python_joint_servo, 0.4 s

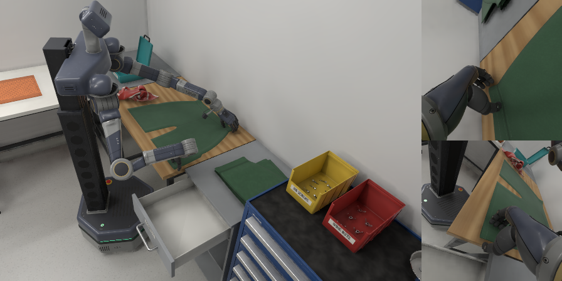R joints 68 48 -77 86 85 -101 -93, 384 -251 815, 0 1 -100, -32 95 1, 51, tips 15 14 124, 21 79 125, 4 79 125, -12 79 122, -28 80 109. L joints 3 66 -69 36 47 -40 -16, 724 35 816, 27 26 -93, -70 72 -1, 52, tips 15 -14 125, 21 -80 125, 4 -81 125, -12 -79 122, -27 -80 109. Torso joints 556. Base. Camera 309 -1314 1857, 17 75 -63, 98 -16 8
right.servo_j([1.187, 0.841, -1.344, 1.497, 1.483, -1.756, -1.622])
right.gripper.move(0.051)
right.move_thumb(0.015, 0.014, 0.124)
right.move_index(0.021, 0.079, 0.125)
right.move_middle(0.004, 0.079, 0.125)
right.move_ring(-0.012, 0.079, 0.122)
right.move_little(-0.028, 0.080, 0.109)
left.servo_j([0.048, 1.148, -1.210, 0.630, 0.826, -0.705, -0.276])
left.gripper.move(0.052)
left.move_thumb(0.015, -0.014, 0.125)
left.move_index(0.021, -0.080, 0.125)
left.move_middle(0.004, -0.081, 0.125)
left.move_ring(-0.012, -0.079, 0.122)
left.move_little(-0.027, -0.080, 0.109)
torso.move(0.556)
base.move(0.000, 0.000, 0.000)

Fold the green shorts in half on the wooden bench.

right.servo_j([1.185, 0.840, -1.349, 1.499, 1.471, -1.750, -1.618])
right.gripper.move(0.042)
right.move_thumb(0.015, 0.022, 0.123)
right.move_index(0.021, 0.076, 0.125)
right.move_middle(0.004, 0.078, 0.125)
right.move_ring(-0.012, 0.074, 0.122)
right.move_little(-0.028, 0.076, 0.109)
left.servo_j([0.046, 1.149, -1.210, 0.625, 0.830, -0.710, -0.281])
left.gripper.move(0.035)
left.move_thumb(0.015, -0.016, 0.124)
left.move_index(0.021, -0.078, 0.125)
left.move_middle(0.004, -0.077, 0.125)
left.move_ring(-0.012, -0.077, 0.122)
